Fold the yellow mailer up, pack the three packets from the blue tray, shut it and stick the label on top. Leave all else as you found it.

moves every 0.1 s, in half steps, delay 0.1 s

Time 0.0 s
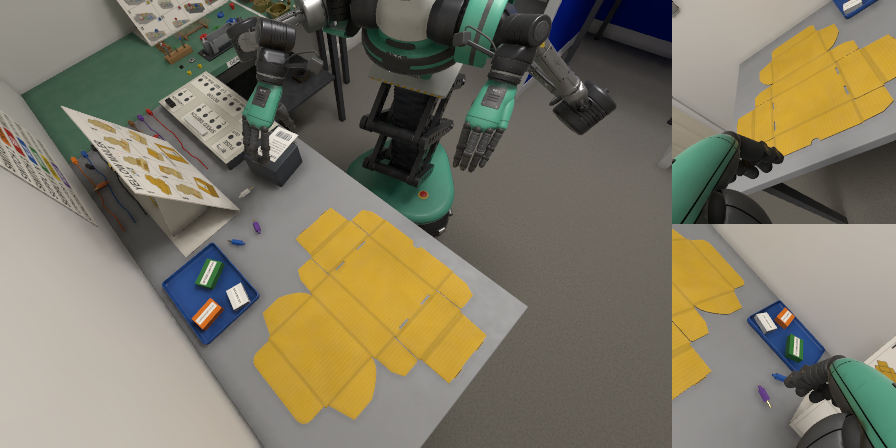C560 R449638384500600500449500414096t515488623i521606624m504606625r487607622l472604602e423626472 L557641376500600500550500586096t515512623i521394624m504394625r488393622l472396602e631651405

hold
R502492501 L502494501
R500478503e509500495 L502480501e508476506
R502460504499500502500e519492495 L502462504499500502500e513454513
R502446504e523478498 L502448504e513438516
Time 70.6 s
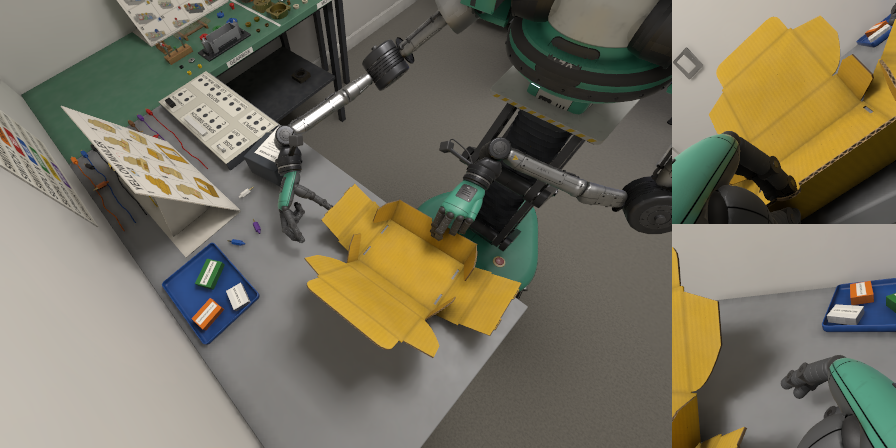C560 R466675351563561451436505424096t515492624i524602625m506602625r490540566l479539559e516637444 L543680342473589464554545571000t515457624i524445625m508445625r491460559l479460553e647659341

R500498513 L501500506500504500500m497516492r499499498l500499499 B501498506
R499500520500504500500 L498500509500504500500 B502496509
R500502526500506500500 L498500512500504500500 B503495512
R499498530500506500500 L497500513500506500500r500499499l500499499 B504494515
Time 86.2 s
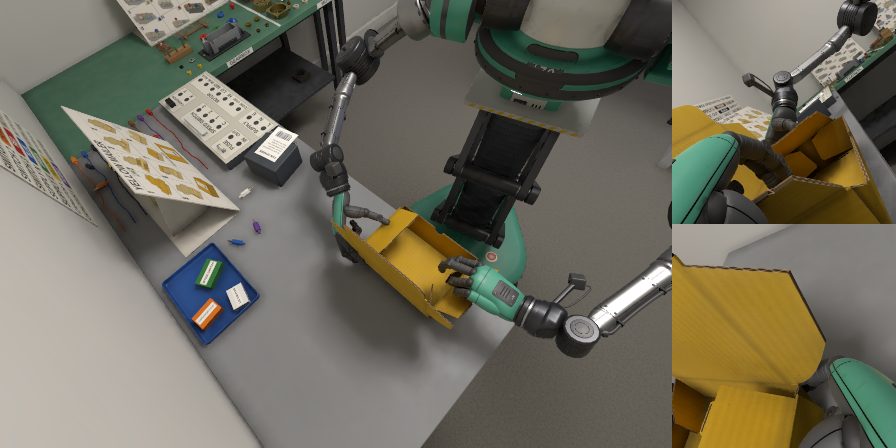C560 R501673335580544459441540430094t515494623i523602625m506602625r490540566l479539559e498639455 L544670310451579538559562448058t515491624i523418626m506418625r490459567l478460555e648635322

Lt500499500l501501509
Ll500500510
Rm500498500 L499508504t500497500
Rt499503500 L501486506l500500506
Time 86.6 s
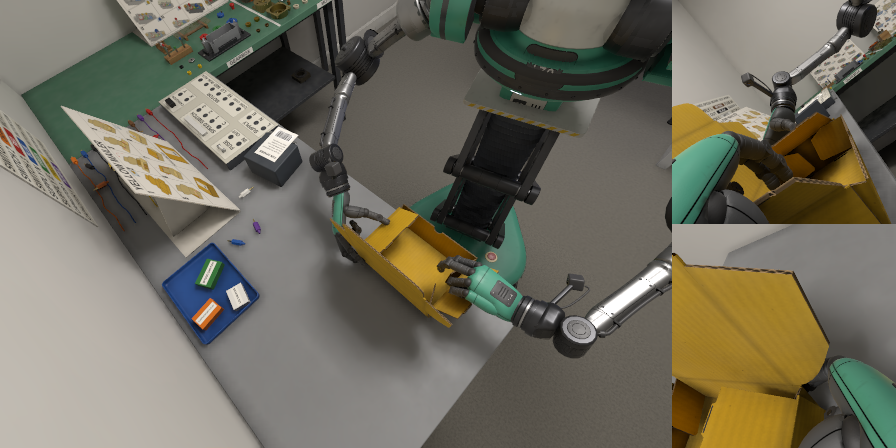C560 R501673335580544459441540430094t514493623i524602625m506602626r490540566l479539559e498639455 L544670311452579539559562448059t515492624i523418626m506418625r490460566l478460564e647635322

L503456505t500496500l501502503
L507434501e523478485
Rt499503501i500501500 L514428499t501499500i500497500m500497500l501501498e528472485
L538448495487498500500t501504500i500491500m500491500r500499500l501500497
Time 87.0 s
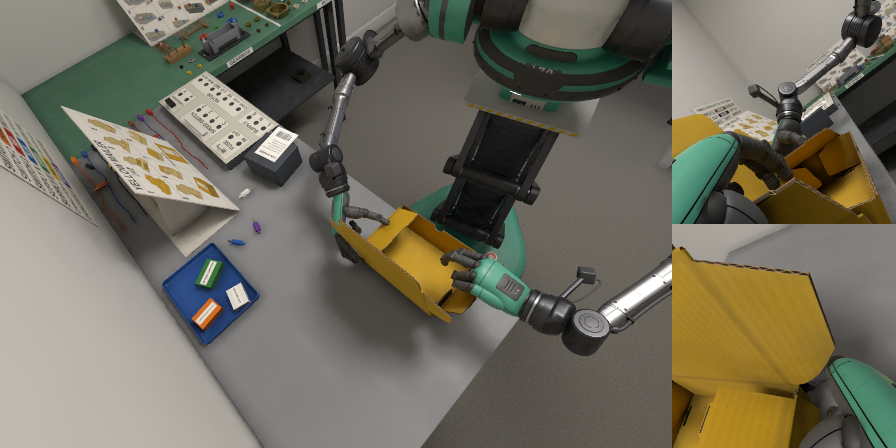C560 R501673335580544459442540429095t516492623i524602625m507601625r490540566l479539559e498639455 L546659311453579540560561448060t515492624i523417626m506417625r490461566l479461567e651632319

Ri499500500m499499500 L566476492473496498500t501511500i500486500m500486500l501500496
L583498488463494498500t500516500i500486500m500486500l500500495
Rt497505501 L585506485461494497500t500515499l500500495
L584512484461496497500t500510499
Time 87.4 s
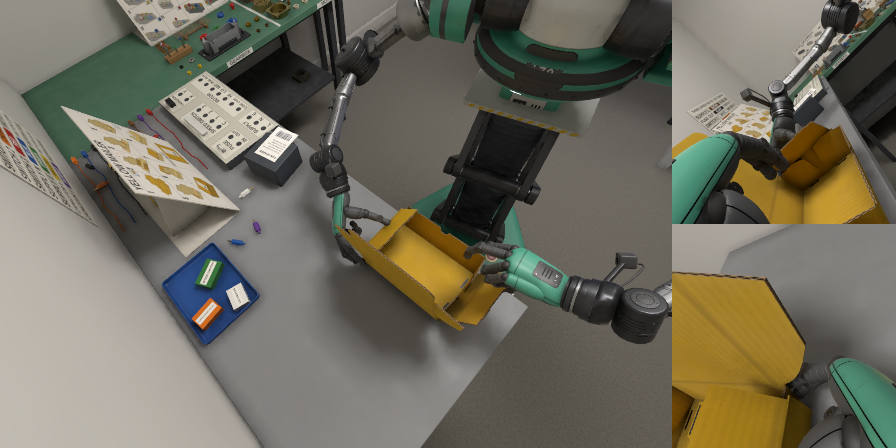C560 R501673335580544459441540429094t516493624i523602625m506601625r490540566l479539559e498639455 L561657308453587517563546437091t515508624i524401626m506402625r490460566l479461562e669626320

Rm500500499 L581516484461496497500t500501500
Rt497504500m500501500 L578524484461496497500t500496501
Rt496504500 L577532483461496497500e576452527
L573540480461496497500
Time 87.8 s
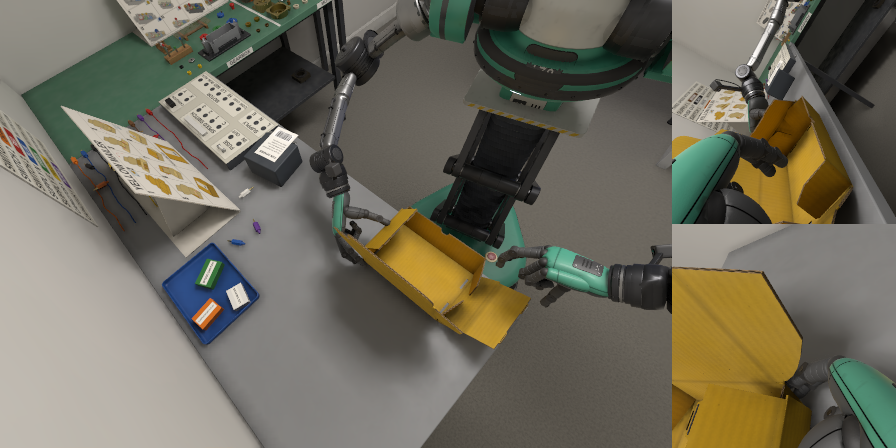C560 R501674335580544459441540429094t515493624i523602625m506603625r490540566l479539559e498639455 L578662304455589490566525429091t515507624i524400626m506401625r490460566l479461560e687618326

L571544481461494497500
L568548481461494497500
Rt497502500m500498500 L562552481461494497500
L539536488474498497500
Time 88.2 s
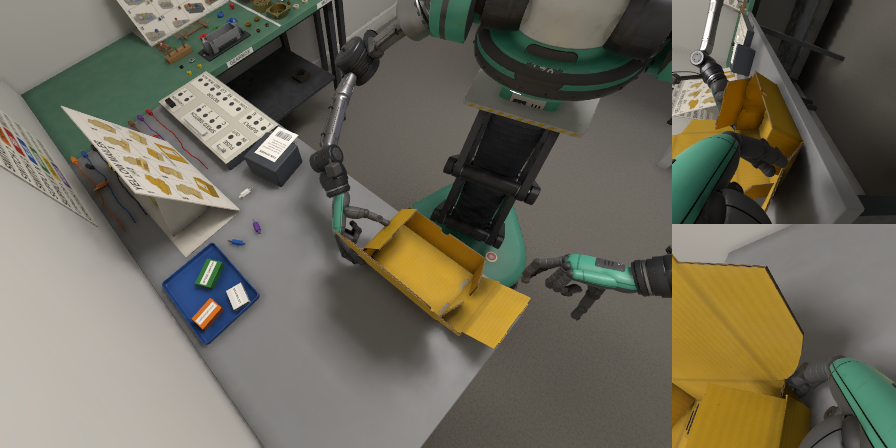C560 R501674335580544459441540429094t515494624i523602625m506603625r490540566l479539559e498639455 L592671299458583464569504428090t515506625i524400626m506401625r490460566l479461560e698608332

hold
Rt498502500 L501500498
L500500500
hold
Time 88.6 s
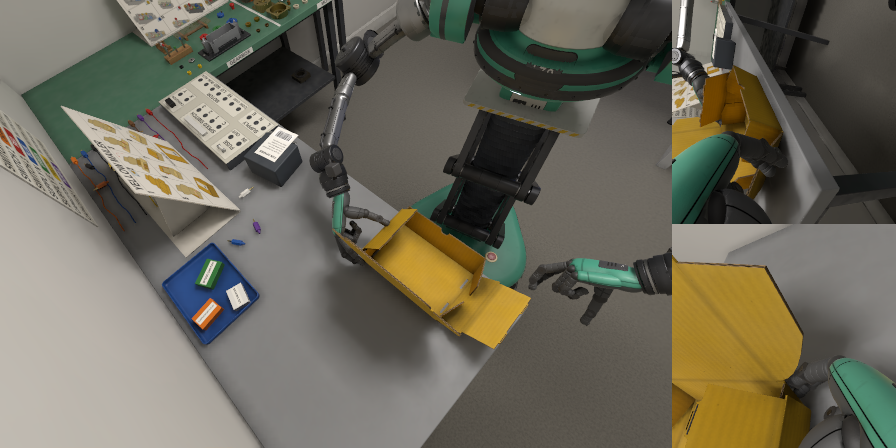C560 R501674335580544459441540429093t515494624i523602625m506603625r490540566l479539559e498639455 L593673298459582460569500428090t515506625i524401626m506401625r490460566l479461560e699607333

hold
L497516497508496509500t500499500i500501500
L495530493513492516500t500496501m500502500r500500499l500500499
L486526486511494512500t500499500i500501500m500501500
L475510474t500498500m500502500
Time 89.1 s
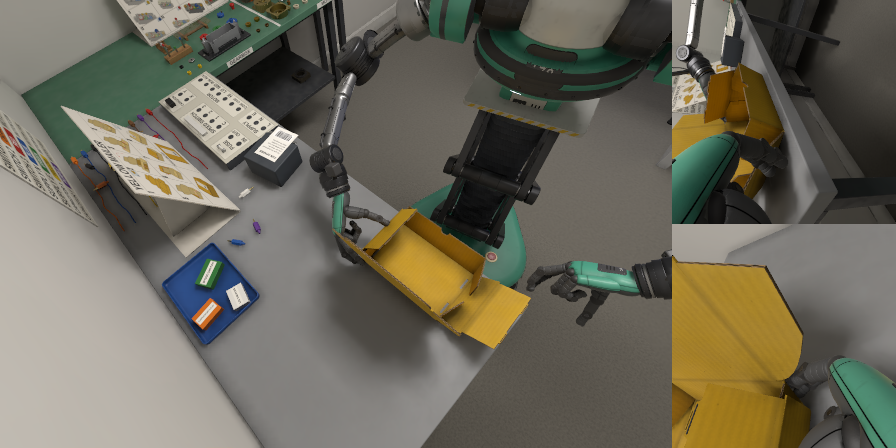C560 R501674335580544459441540429093t515494624i523602625m506603625r490540566l479539559e498639455 L593677298455581464571509430088t515504625i524402626m506402625r490460566l479461560e698611333

Rm501498500 L464500468t500494501i500503501m500503500r500500498l500499498
Rt499501500m501498501 L463498467t500498499i500504500r500500501l500500501
L473496480509500505500t500498499m500505500l500500501
Rm500498501 L485492496521502512500
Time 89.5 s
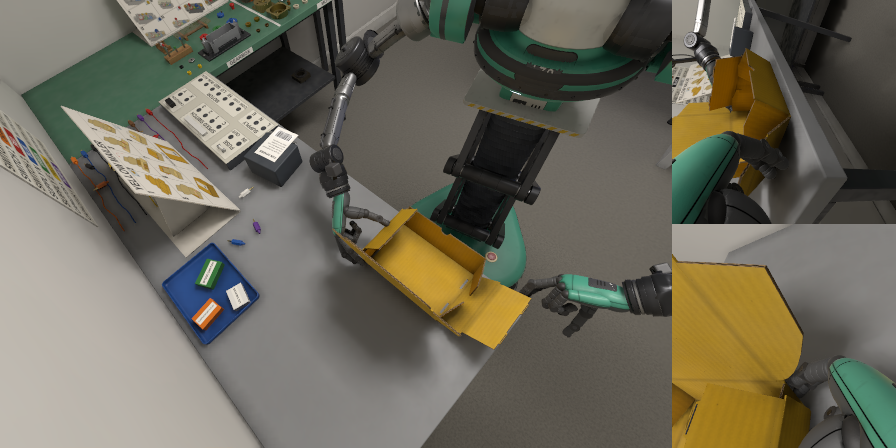C560 R501674335580544459441540430093t515495624i523602625m507602625r490540566l479539559e498639455 L586677291454581465571511431080t516500625i523405626m506405625r491460565l479461559e692618330

L493490505527502515500m500501500
Rm499501499 L493488505526502516500t500495501i500502500m500503500r500500499l500500499
L491488505527502517500t499498500i500501500m500501500r499500500l501500500
Rt501501500 L491490505527502517500t500496500e484518497
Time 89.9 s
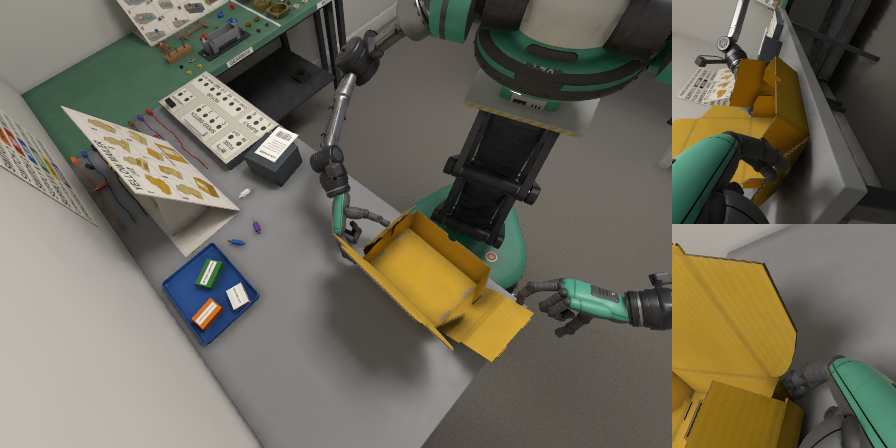C560 R501674335580544459441540430092t514495624i523603625m507601626r490540566l479539559e498639455 L584675292445581481568531434076t516499625i523407626m506408625r490460566l478461559e689623330

Rm500501500 L489490507527504515500t500493500i500502500m500503500r500500498l500500499
Rt502500500 L491490505525504513500t500500499i500501500m500501500r501500500l499500500
Rt501497500 L488494505525506510500t500502500i500502500m500499500r501500500l500500501
Rt501496500 L485496506525510505500m500498500r500500501l500500501
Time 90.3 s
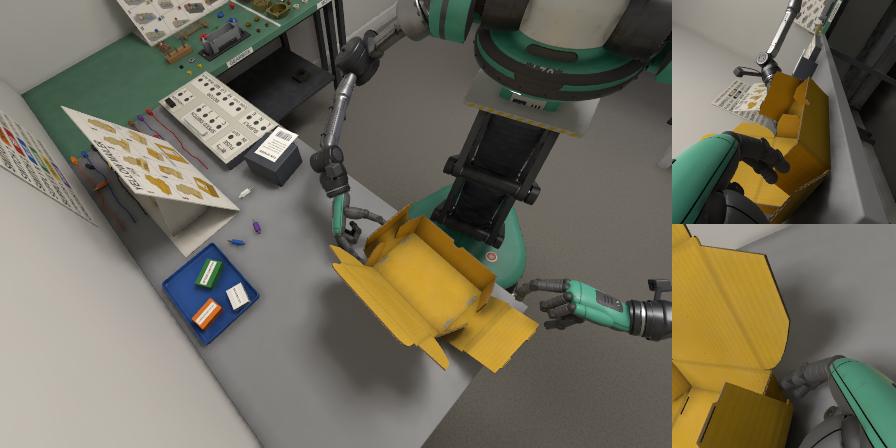C560 R501674335579544459441540430092t515496624i523602625m506603625r490540566l479539559e498639455 L581673294436577498562550440070t515495624i523408626m506410625r491460565l478461559e685627329

L483494504524512502500m500499500l501500500
L483494504524512502500
L483496504524512502500
L480496502524512499500t500498500i500501500m500502500
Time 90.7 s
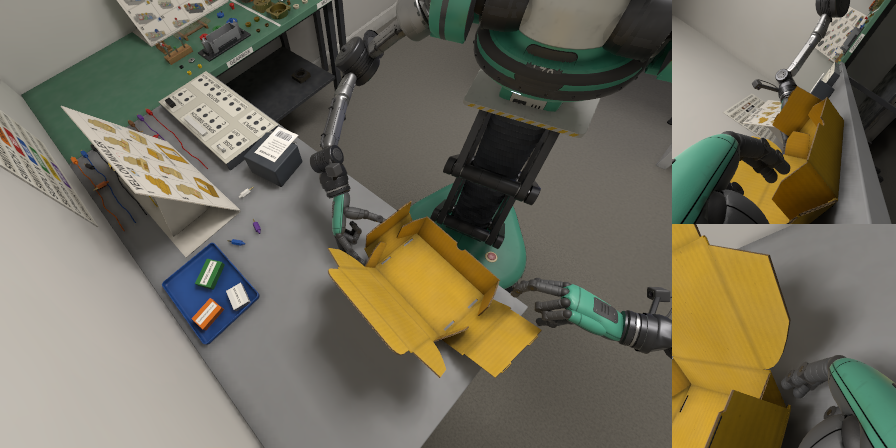C560 R501674335579544459441540430096t515492623i523602625m506603625r490540566l479539559e498639455 L578672296435574517556562445074t515498624i523409626m506409625r490460566l479461560e676631327

L471494489522514495500t500496500
L458492476518516491500t500498500
L450492469516516490500t500497500i500501500m500502500
L448490472515516489500t500503500i500499500m500498500
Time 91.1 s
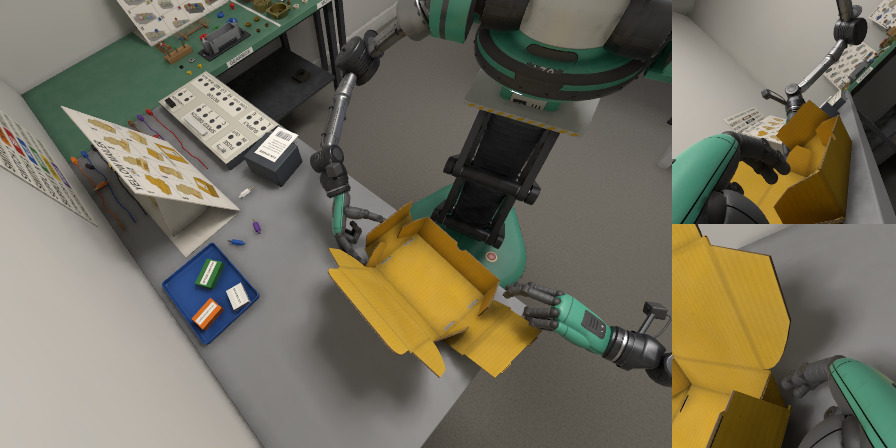C560 R501674335579544459441540430096t515492623i523602625m506603625r490540566l479539559e498639455 L571671293440572535552568449070t515495624i523410626m506410625r490460566l479461560e659632321

L451486488513516490500
L452482504510514490500i500498500m500497500
L453482526506508492500t500503500i500498500m500497500e468490494
L451482540t500498500i500502500m500502500e500502500
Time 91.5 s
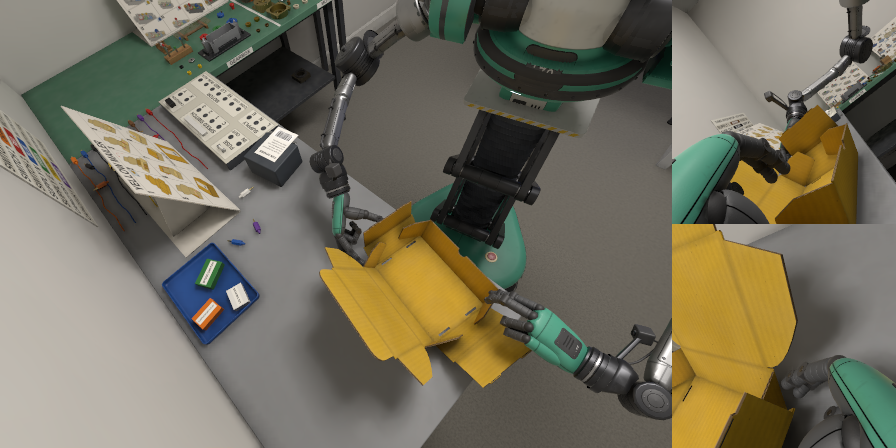C560 R501674335579544459441540430096t515492623i523602625m506603625r490540566l479539559e498639455 L561668293450572548552570450075t515498624i523409626m506408625r490460566l479461560e643629317

L457494542502500501500t500496500i500501500e505512507
L464504537505500507500t500490501i500503500m500505500r500500498l500500498e494516511
L465510533506500508500t500487500i500504500m500505499r500500497l500500497
Ri501498501 L466512532506500508500t500491501i500502500m500502500l501500497
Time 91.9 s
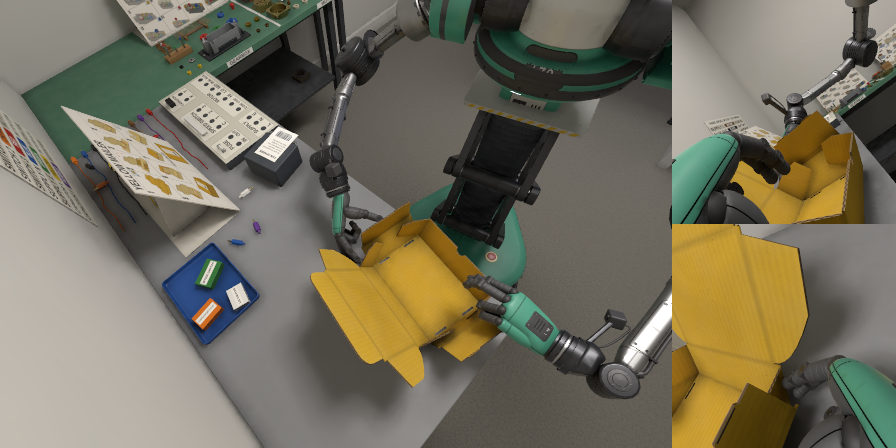C560 R501674335579545458441539430096t515492623i523604624m506603625r490540566l479539559e498639455 L553667301449570550550571451072t516498624i523410626m506411625r490460565l479461559e642632319

L473512527500498503500r500500497l501500497
Ri501496502 L480512517494498495500i500499500r500500497
Ri501495502 L484512516492500491500l500500498
Rt500501500i501494502m499497501 L486514514490500490500r499499498l500499498
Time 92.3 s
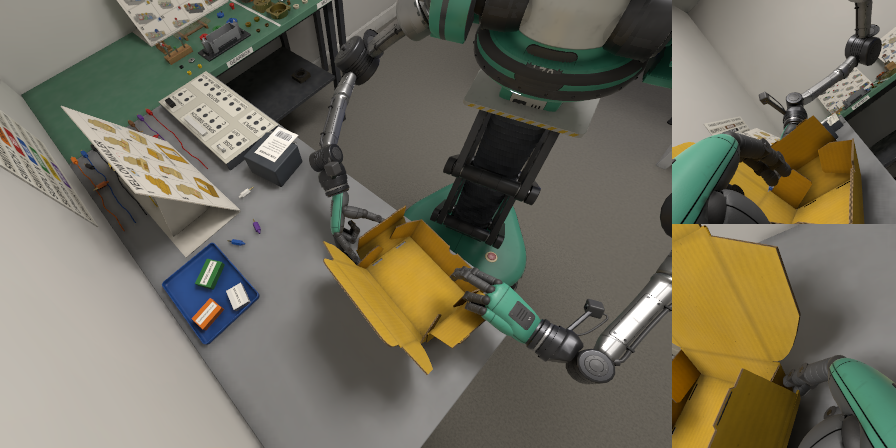C560 R500673335579545457440539430096t515492624i523606624m507605625r490540566l479539559e498639455 L549669305450572548552569450070t517497625i523412626m506413625r491460561l479460555e643632319

Rt500503500i502493502 L483518514491500492500t498493500l499499499
Rt500504501m499496501 L483518514494500492500
Ri502492502 L485516511497502495500r500499500
Rm500495500
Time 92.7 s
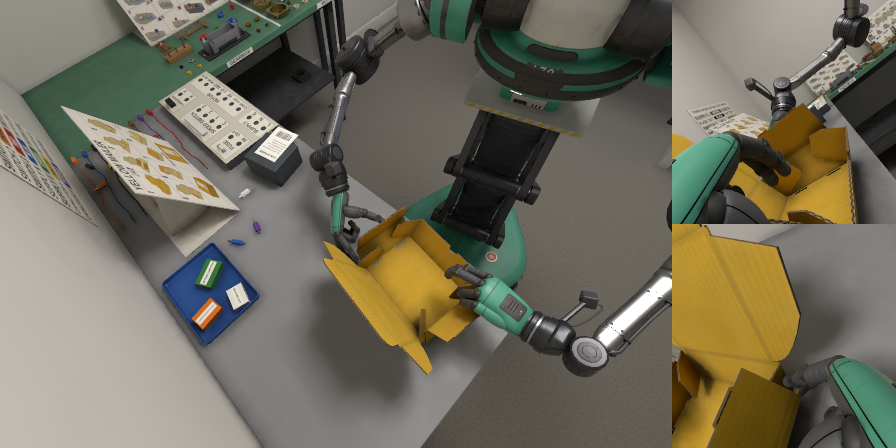C560 R500673335578545457440539430096t515493624i523606624m506604625r490540566l479539559e498639455 L547670306455579542557561445069t516497624i523412626m506413625r490459560l478459554e644631319

Rt501502500i502491502 L492512506
Ri502490503
Rm499495500 L493512505
Ri502490503
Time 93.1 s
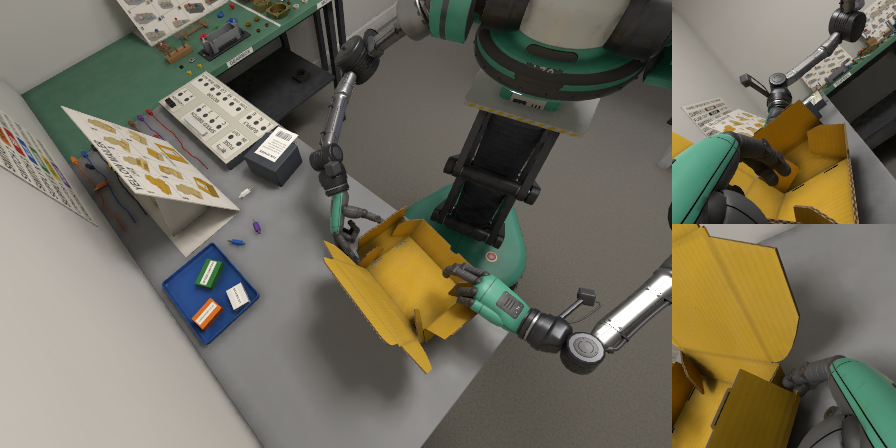C560 R500674335578545457439539431095t515494624i523605624m507603625r490540566l479539559e498639456 L547670306456580541557560444070t517497624i523412626m506413625r490458560l478459554e644631319

Ri502489503
Rm499496501
Ri502489503m499496501
Ri502489503
Ri502488503
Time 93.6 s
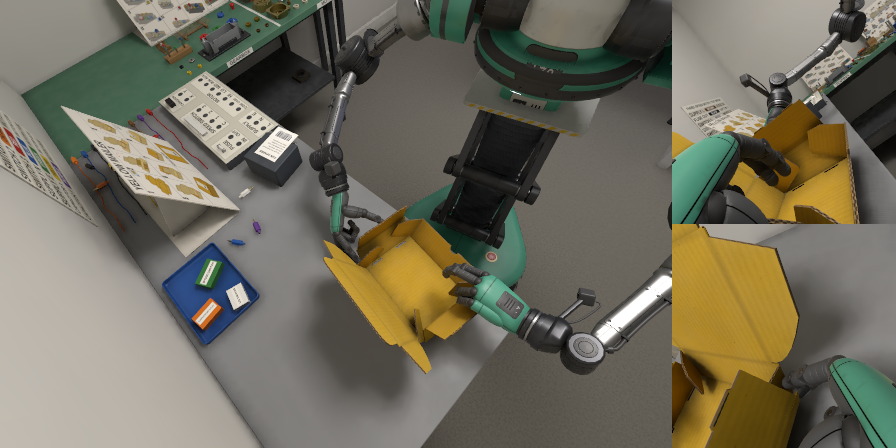C560 R500674335578545457439539431094t515495624i523604625m506603625r490540566l479539559e498639456 L547670306456580541557560444069t517496624i523412626m506413625r490458560l478459554e644631319

hold
hold
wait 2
Ri503489502
hold
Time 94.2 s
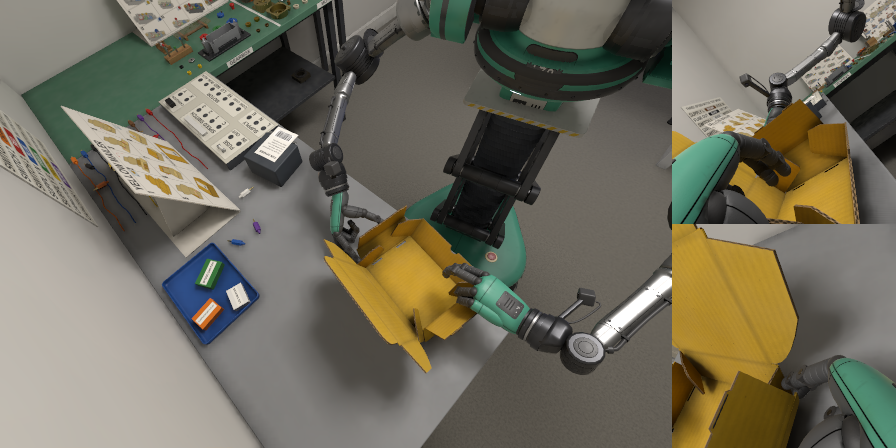C560 R500674335578545457439539431092t515495624i523603625m506602625r490540566l479539559e498639456 L547670306456580541557560444069t517496624i523412626m506413625r490458560l478459554e644631319

Rt501501500i503488502
hold
hold
Rm499498500
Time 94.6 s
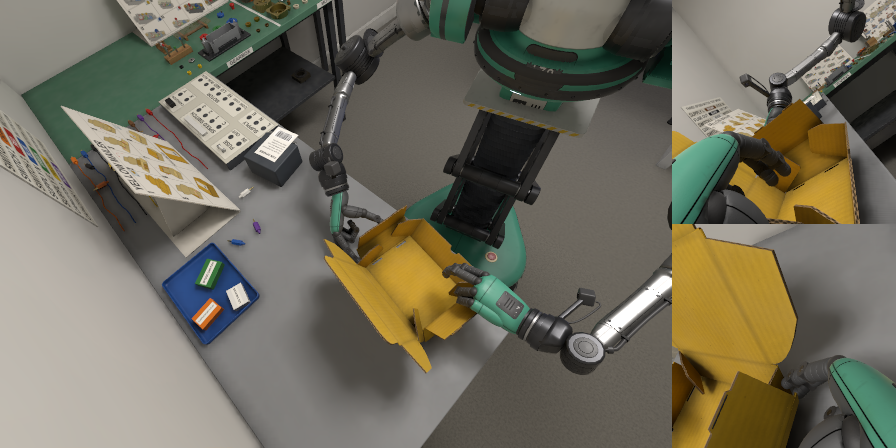C560 R500674335578545457439539431092t516495624i524603625m506602625r490540566l479539559e498639456 L547670306456580541557560444069t517496624i523412626m506413625r490458560l478459554e644631319

Ri502488503
hold
hold
Ri503487503m500498500
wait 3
Ri502487503m500499500
hold
hold
Rm499499501
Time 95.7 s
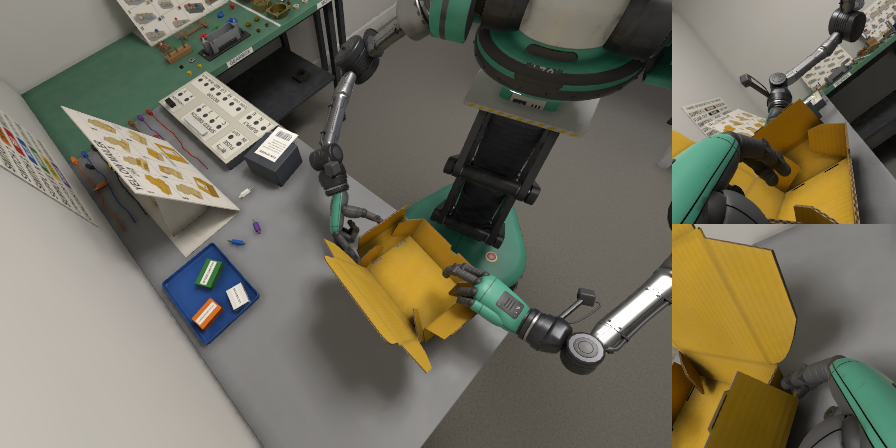C560 R500674335578545457439539431092t516495624i524602625m507602625r490540566l479539559e498639456 L547670306456580541557560444069t517496624i523412626m506413625r490458560l478459554e644631319

hold
hold
hold
hold
Rm500499500
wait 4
Rm500499500
Rm500499499
hold
hold
Ri501487503m499500500
hold
hold
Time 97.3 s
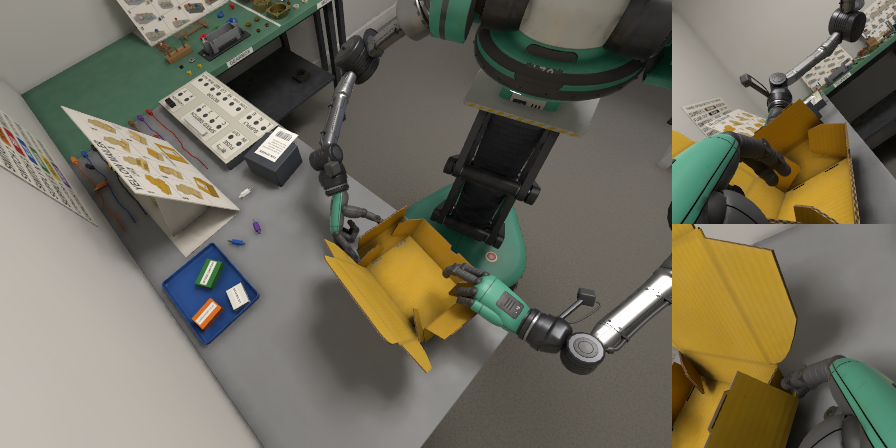C560 R500674335578545457439539431092t516495624i524602625m506602625r490540566l479539559e498639456 L547670306456580541557560444069t517496624i523412626m506413625r490458560l478459554e644631319

hold
R512502495t500500501
R514502493 L496512505504500501500 B500500498
R516502490500494497500t500501500i502487502 L500512503504498501500 B501501496
R519502487500492497500m501500500 L504512501 B501501493
R524502484500490497500 L508512499506498502500 B501501490
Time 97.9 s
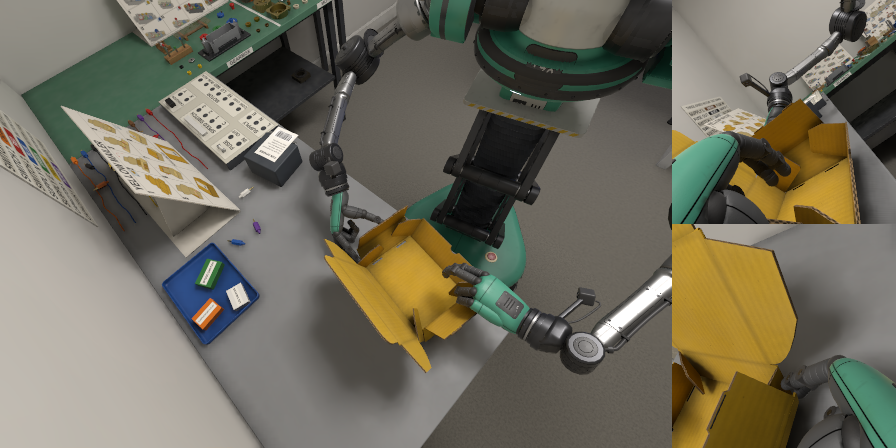C560 R500674335578545456439539431092t516495624i523601626m506602625r490540566l479539559e498640455 L547670306456580541558560445069t517496624i523412626m506413625r490458560l478459554e644631318

R527502480500490497500i502488502 L511512499505496504500 B501502488
R528502479498488499500 L516512500504494501500 B502502486
R530502476498488499500 L520512498504494501500 B502502484
R532502474500486497500 L521512497506494502500 B502502482
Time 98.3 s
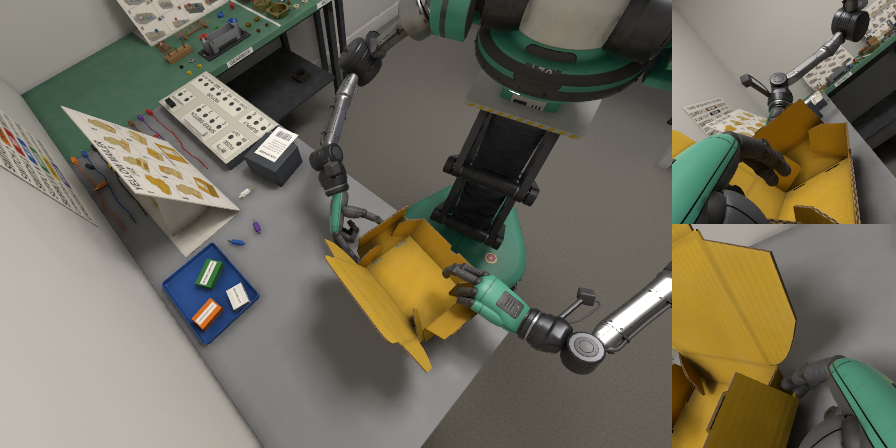C560 R500674335578545456439539431092t516496624i524602625m507602625r490540566l479539559e500641455 L547670306456580541558560445069t517497624i523412626m506413625r490458560l478459554e646632316

R533502473500486497500i502488503 L524512496505494504500e527502505 B502503480
R537500471501486498500 L527512496504492501500 B502503478
R537502471501486498500t500498500 L527512496504492501500 B502504477
R537502468498484499500 L528512495506492502500 B503503477
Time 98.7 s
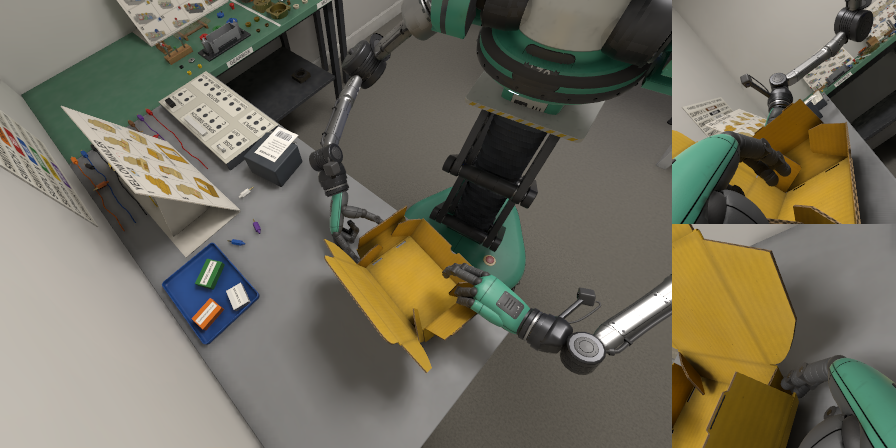C560 R500674335578545457439540431092t515496624i524603625m507603625r490540566l479539559e504643454 L547670306456580541558560445069t517497624i523412626m506413625r490458560l478459554e649631312

R537502468498484499500t500500501 L529512496505492504500 B503503476
R538502467500484497500t500500501 L529512496506492502500 B503503476
R537502468500484497500t500499500 L529512496504492501500 B503504475
R540502468498486499500 L531514494504492501500 B503504476
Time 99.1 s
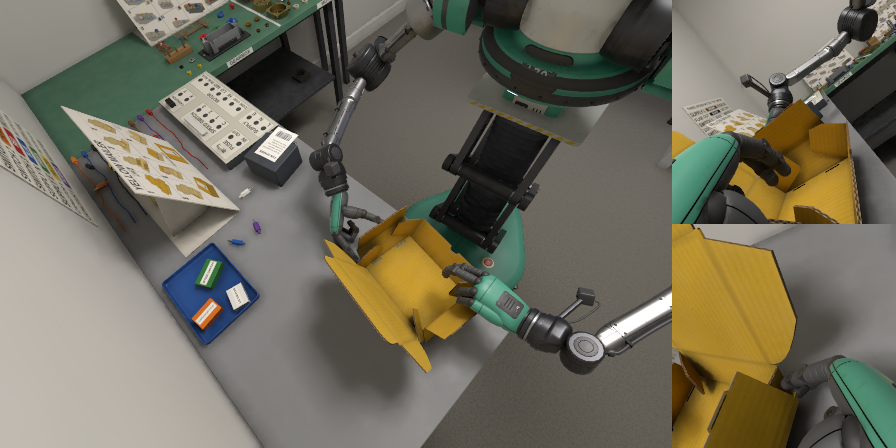C560 R500674335578545457439539431093t515494624i524602625m507603625r490540566l479539559e507644453 L547670306456580541558560445070t517497624i523412626m506413625r490458560l478459554e651630308

R537502468498486499500 L528514495506490502500 B502503476
R537502468500486497500t501501500 L528512495506492502500 B502503477
R534500471500486497500t501502500 L525512498504492501500 B503503478
R533500473501486498500t501501500 L523512498505494504500l501501500 B503503480
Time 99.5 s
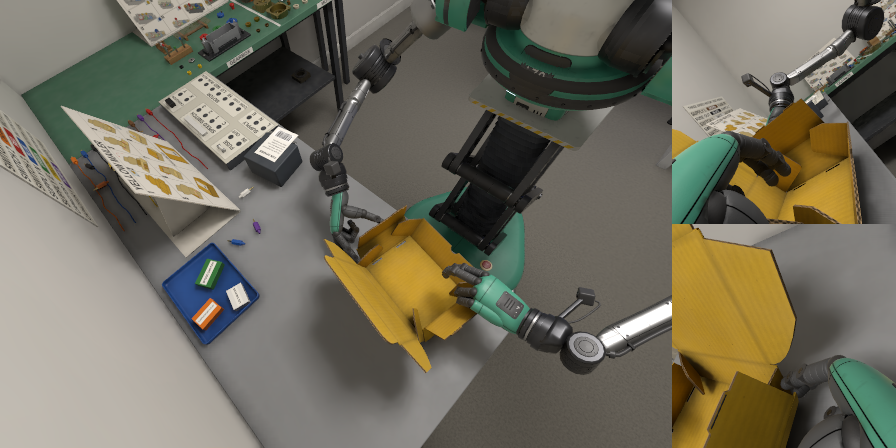C560 R500674335578545456439539431094t515493624i524602625m507603625r490540566l479539559e509645452 L547670306456580541558560445070t516497624i523412626m506413625r490458560l478459554e652629305

R530502473500486500500t501500500 L521514497505494504500 B502502481
R530502476498488499500t501501500 L518514497506494502500e520496504 B502502483
R528502479498488499500 L516512500504494501500 B502502485
R524500481 L511512499504496501500 B501502487
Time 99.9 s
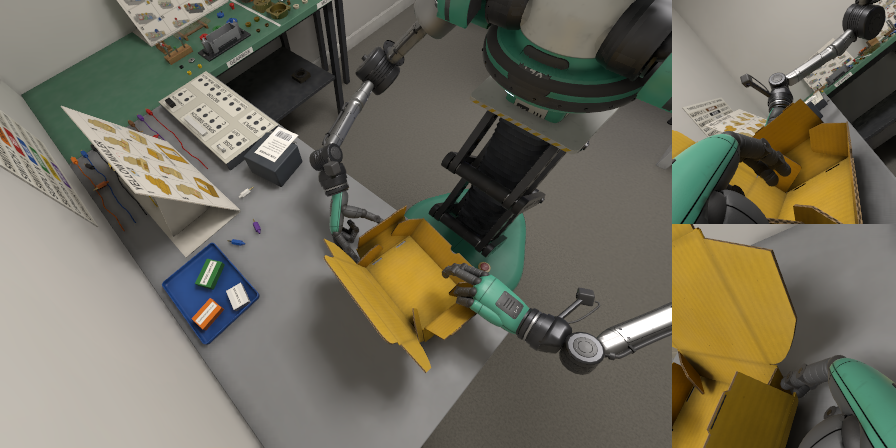C560 R500674335578545456439539431093t516494624i524602625m507603625r490540566l479539559e512646451 L547670306456580541558560445070t517497624i523412626m506413625r490458560l478459554e653626300

R522500482500490497500 L507512501506498502500 B501502489
R520500485 L504512501506498502500 B501501492
R517502488 L500512503 B501501495
Rt500500501
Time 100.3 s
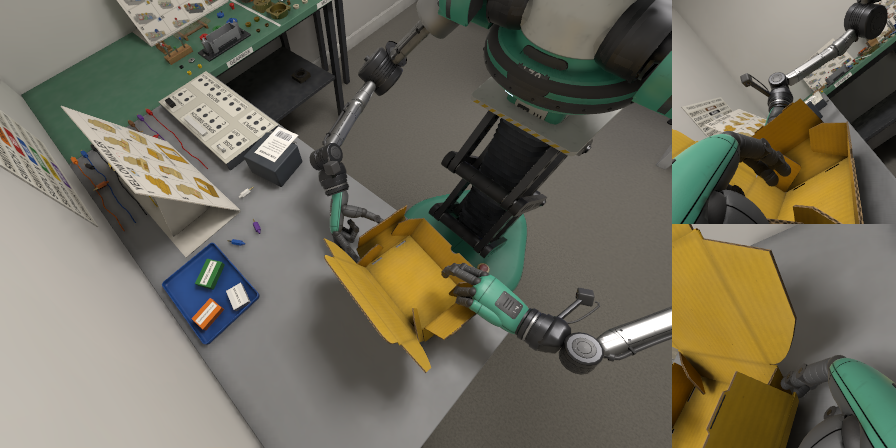C560 R500674335578545456439540432093t516495624i524602625m507603625r490540566l479539559e513646450 L547670306456580541558560445070t517497624i523412626m506413625r490458560l479459554e653625299

L496512505
Rt500501500
Ri501488503
L493512505
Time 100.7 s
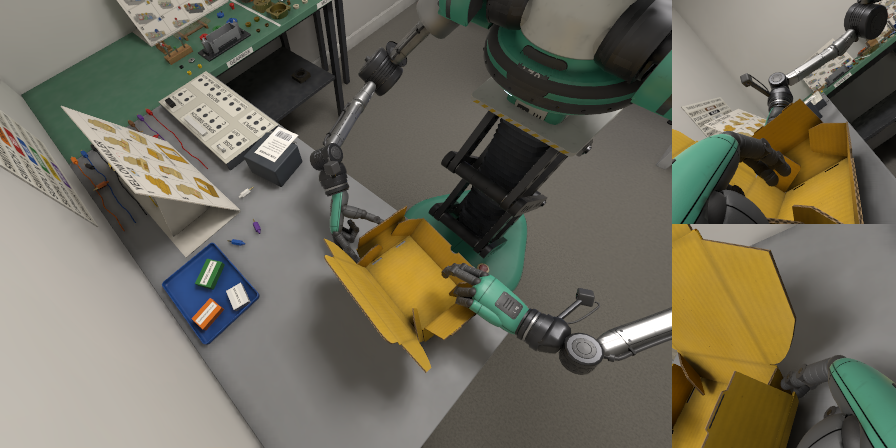C560 R500674335578545456439540432093t515495624i524602625m507603625r490540566l479539559e513646450 L547670306456580541557560444070t517497624i523412626m506413625r490458560l479459554e653625299

hold
hold
hold
Ri502489502
hold
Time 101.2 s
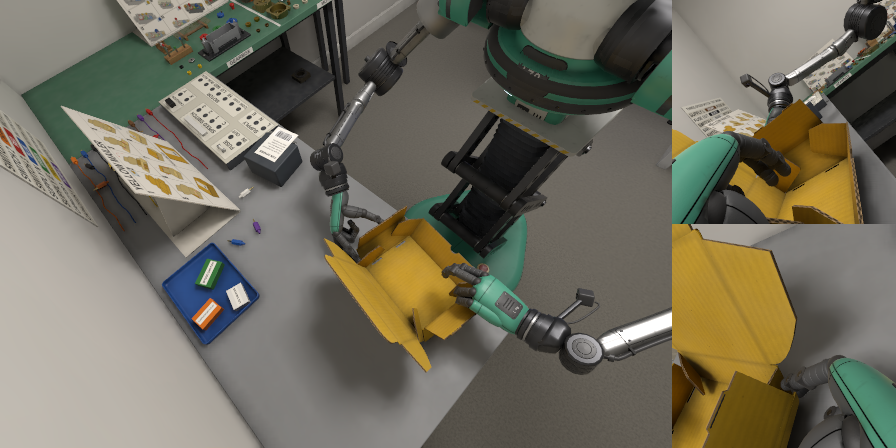C560 R500674335578545456439539432093t515495624i523601626m507603625r490540566l479539559e513646450 L547670306456580541557560444070t517497624i523412626m506413625r490458560l479459554e653625299

hold
hold
hold
hold
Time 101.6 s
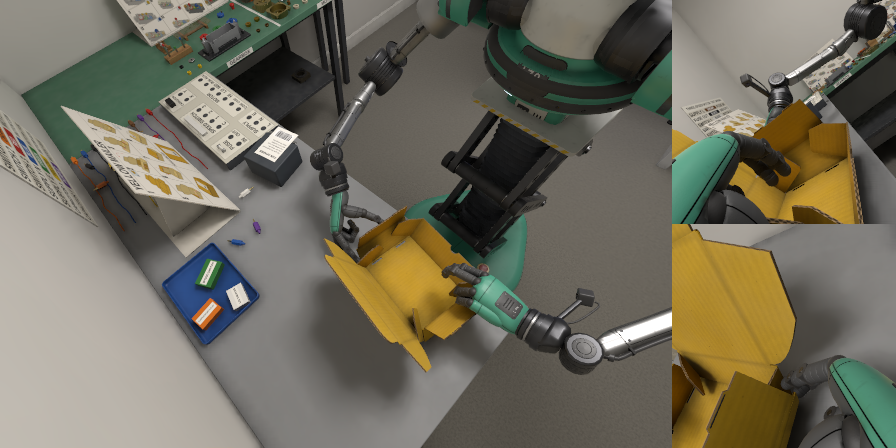C560 R500674335578545456439539432092t516495624i524602625m507603625r490540566l479539559e513646450 L547670306456580541557560444070t517497624i523412626m506413625r490458560l479459554e653625299

Rt501501500
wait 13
Ri502488503
hold
R503500503497494497500 L496512502t498495501i500498500m500499500
R487496515493494496500 L498510499506500505500t498502502i500493501m500493501r500500502l501502503
R471492528489496494500t500500501 L501510496508502506500t498509501i500489500m500487500r500502504l500501503
R462492533488498493500t499497500i500493501 L502508494507502504500t499512500i500489500m500487500
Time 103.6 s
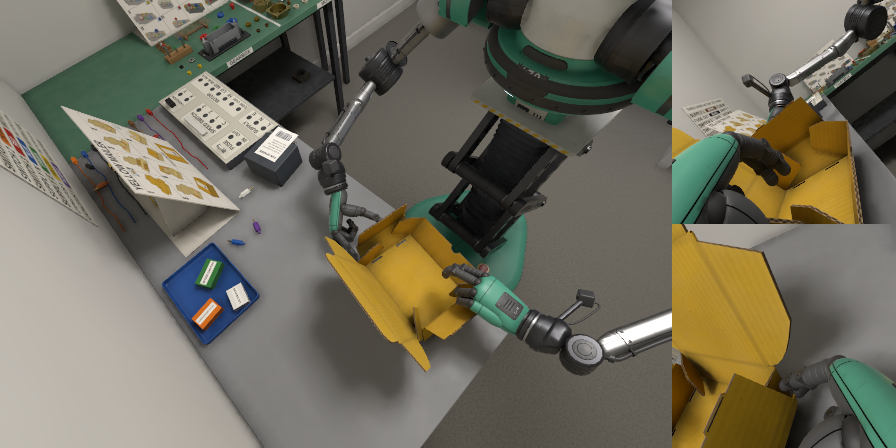C560 R498673337579542456440538430089t516496624i525595627m507603625r490540566l479539559e514646452 L547671306455579542556562445076t516498625i523407626m506409626r490458561l479459555e653626299

R460484542490500502500t499496500i500499500 L504500493506502502500t500510498r500502503l500501502
R465472554496500517500i499506499 L506496489505500504500t500506498r500500502l500500502
R471462567503500528500i499510498 L508496491505502504500t500501500
R473460571503500531500i499509498 L508498491503502503500r500499501l500500501
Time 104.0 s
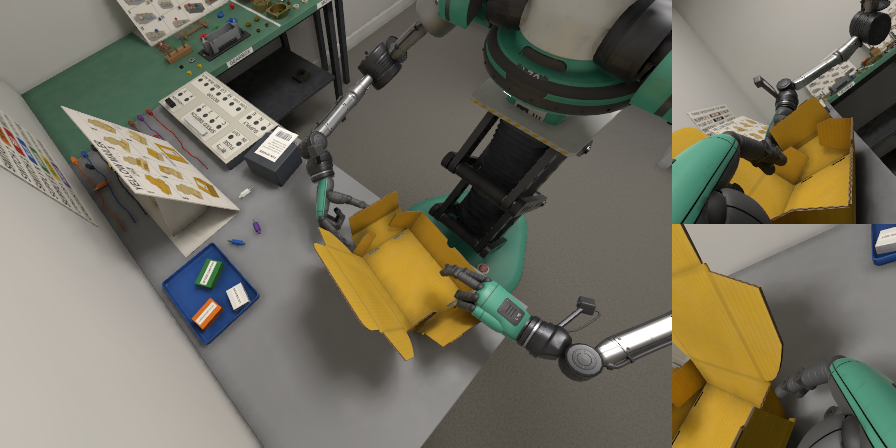C560 R490669347576545453438531428093t515491624i525595627m507603625r490540566l479539559e513643462 L548671304454576546554565447096t515510624i523398625m506398626r490460565l478460558e652627299

R484450560504502532500t500508500i499499498m500493500 L505498491503502503500
R505430541512504533500t500514500i499493499m500488500 L505498491503502503500r500500501
R528416523516506534500t500514500i500491499m500487500 L508496491503502503500t500499500l500501501
R545416511517508532500t500513500i500490499m500487500 L508496491503502503500e498512506
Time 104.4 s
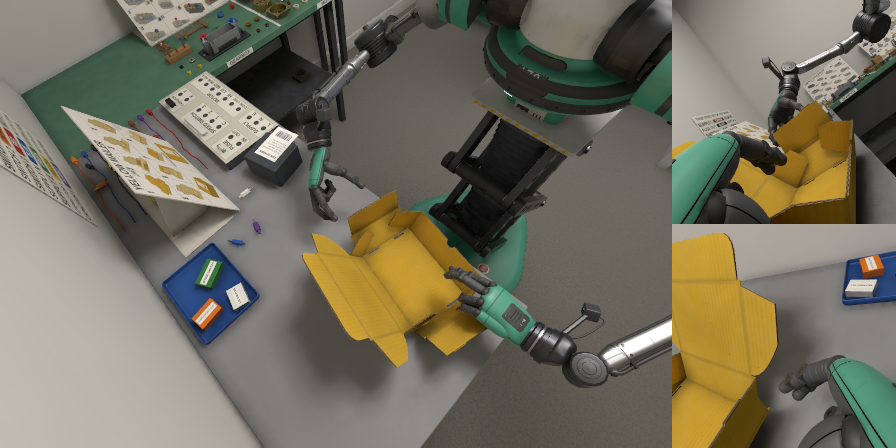C560 R488657358562565455430519431078t515501624i523594626m507594625r490540566l479539559e510634474 L549670303453574548552567447096t515509624i523398625m506398626r490460566l478460559e652628299

R562428500516510531500t500513500i500488500m500488500 L508498491503502503500e496516507
R576442487516510531500t500513500i500487500m500488500 L505500491503502503500l501500500
R583462475516508531500t500511500i500487500m500488500 L514494477505500504500t500504499i500496499m500496500
R583478462516508531500t500509500i500488500m500488500 L530488457506500505500e501508506
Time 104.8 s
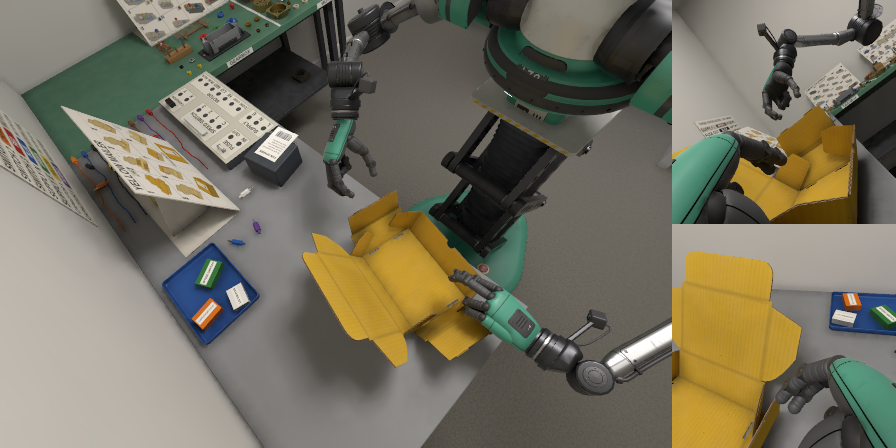C560 R501644357542582460422509438048t515516624i524580625m507579625r490540566l479539559e506631471 L550670301452572550550570448096t515509624i523398625m506398626r490460566l479461560e651630300

R584492452516510531500t500509500i500488500m500489500 L543484442508500506500e496512507
R586500446516510534500t500501500i500498500m500499500 L547484437508500506500e491512505
R585510448516510534500t501515497i499493499m499493498r500501498l500501499 L546486432507496501500t500498501i500501501m500501500e492508504
R585518454516510534500t500501500i500498500m500498500r500501500l500500501 L547494425508486494500e502502501
